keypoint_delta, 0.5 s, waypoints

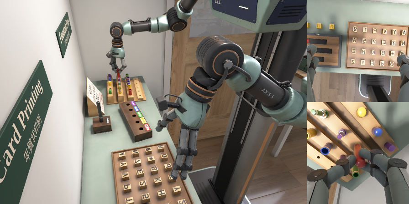R -205 506 1075, -6 100 3, -87 -7 49, 2, tips 0 -10 144, 12 9 146, -12 10 146. L 38 357 333, -36 93 -10, -26 0 96, 126, tips 0 75 145, 12 -74 147, -12 -74 147. Base. Camera 625, 0 56 83, 100 0 0

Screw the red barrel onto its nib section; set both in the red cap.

R487504494496500502540501515t500518491i500484492m500488495 L500500501 B499500500
